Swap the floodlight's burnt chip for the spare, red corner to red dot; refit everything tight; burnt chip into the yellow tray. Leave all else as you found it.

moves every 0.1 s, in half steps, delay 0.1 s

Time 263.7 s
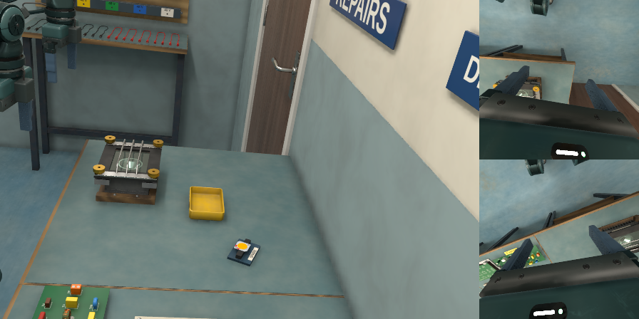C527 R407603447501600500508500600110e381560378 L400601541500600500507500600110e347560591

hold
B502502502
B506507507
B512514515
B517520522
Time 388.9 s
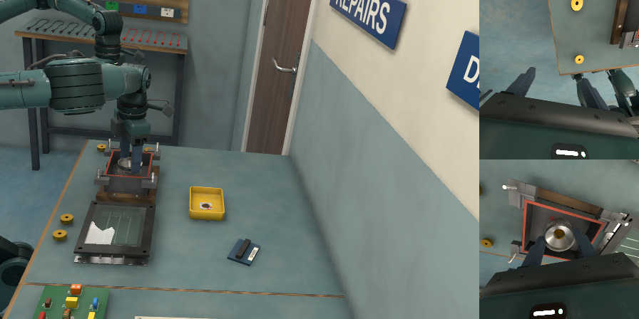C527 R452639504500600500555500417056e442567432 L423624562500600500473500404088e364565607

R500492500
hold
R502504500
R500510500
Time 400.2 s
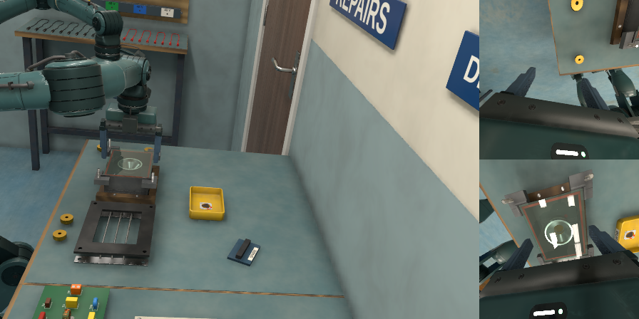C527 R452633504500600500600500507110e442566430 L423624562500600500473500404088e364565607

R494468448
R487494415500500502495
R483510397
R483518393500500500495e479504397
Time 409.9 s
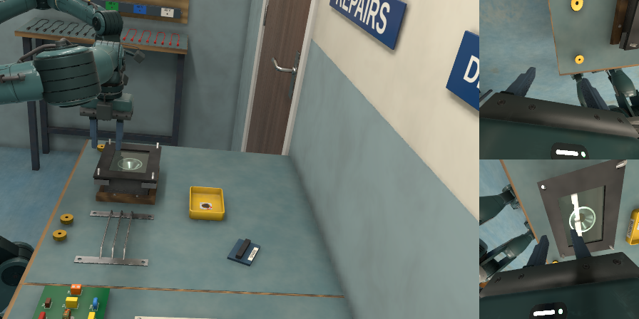C527 R439626499500600500600500507052e441561422 L423624562500600500473500404088e364565607

R536514403
R536518401
R536528401498498500500
R536536403
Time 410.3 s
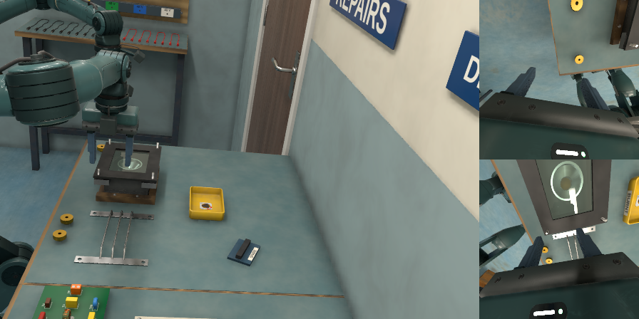C527 R446628480500600501600500507064e438563406 L423624562500600500473500404088e364565607

R534542407
R534544411500500500500e468524429
R528540423e471518446
R521530442
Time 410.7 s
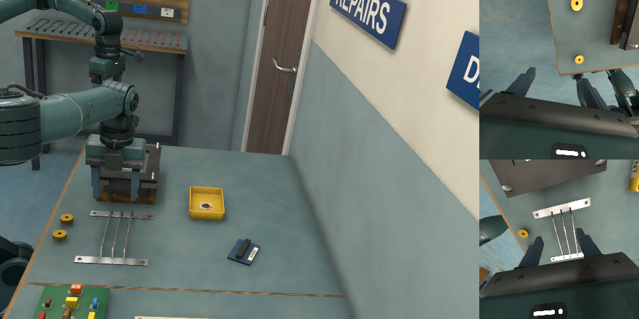C527 R454637459500600500600500508064e431569388 L423624562500600500473500404088e364565607

R511516469
hold
hold
hold
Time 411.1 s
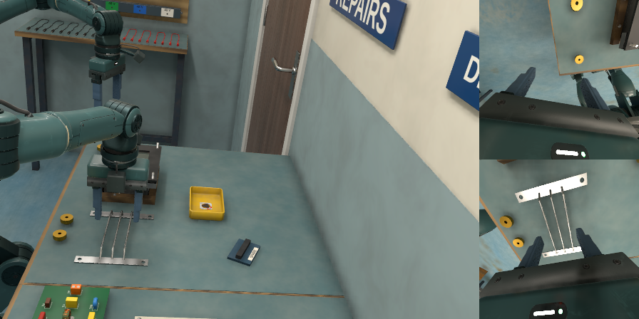C527 R456641451500600500600500508064e428571383 L423624562500600500473500404088e364565607

hold
hold
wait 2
R500514502
R500530502
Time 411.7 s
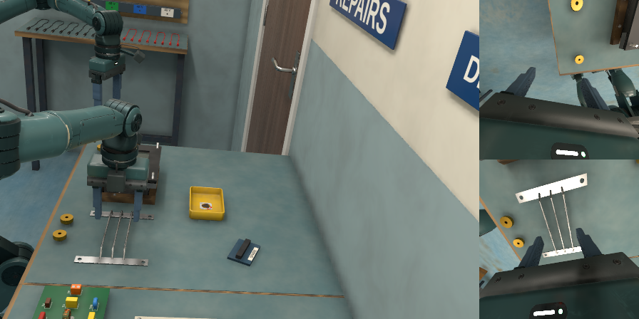C527 R456641451500600500600500508064e428571383 L423624562500600500473500404088e364565607

R500536502
R500532500
R500522500
R500512500
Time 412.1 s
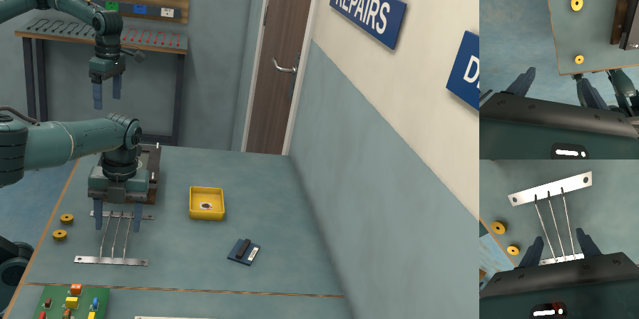C527 R456648451500600500600500508064e429574384 L423624562500600500473500404088e364565607

hold
hold
R500500500500500500494
hold
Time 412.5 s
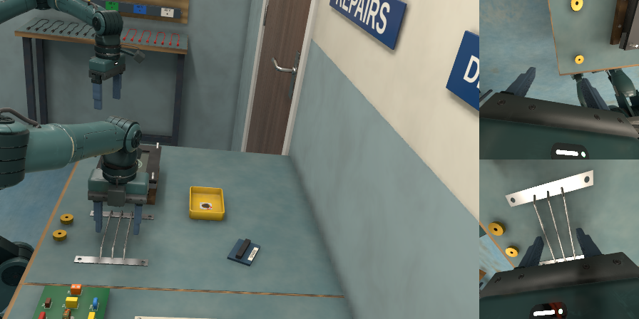C527 R457649452500600500600500508064e430574384 L423624562500600500473500404088e364565607

R500500500500500500494
R498500500500500500494
R498500500500500500494
R500500500500500500494
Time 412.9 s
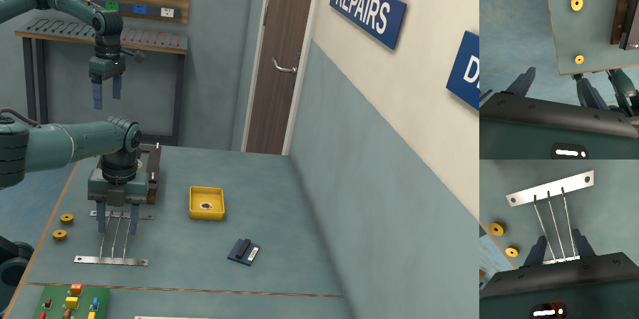C527 R456649452500600500600500508049e430574384 L423624562500600500473500404088e364565607

R502500500500500500494
hold
R500500500500500500494
R500500500500500500494
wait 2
R499460508
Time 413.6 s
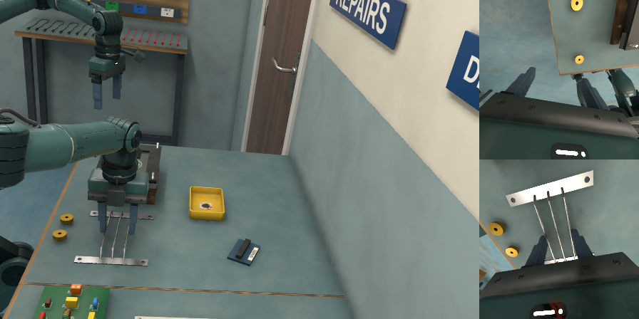C527 R457649452500600500600500508047e430574384 L423624562500600500473500404088e364565607

R500420520
R497396534e506456522
R496396549e511450533
R493422579e526456564
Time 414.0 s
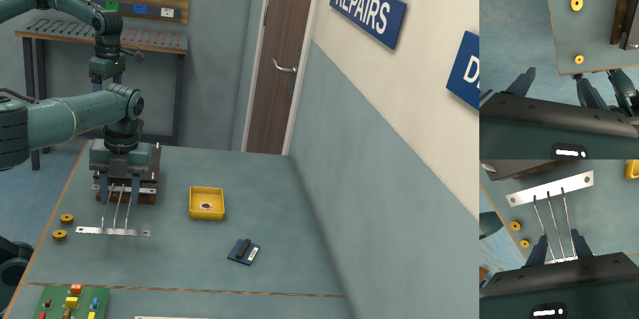C527 R456629459500600500600500508047e431566388 L423624562500600500473500404088e364565607

R489456609e538468593
R489478623e540478611
R489486625e532486614
R489488623e522490615
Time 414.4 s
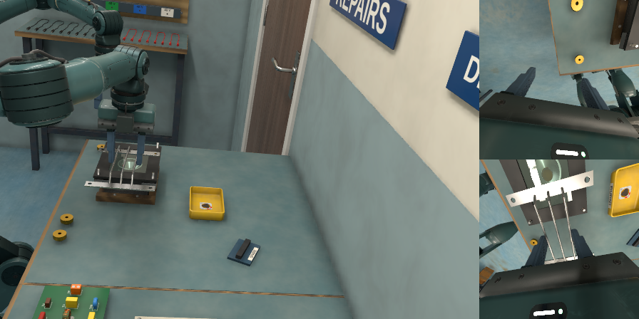C527 R454622481500600499600500508047e437561405 L423624562500600500473500404088e364565607

R488492617e512492611
R491514587
R494534549
R500526518502502500500
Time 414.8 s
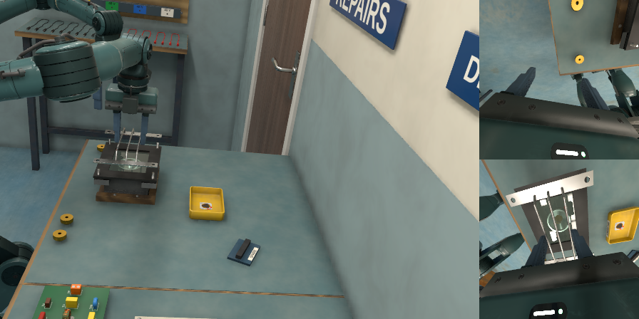C527 R451624503500600500600500508047e441560428 L423624562500600500473500404088e364565607

R502508504
hold
hold
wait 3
R498504498
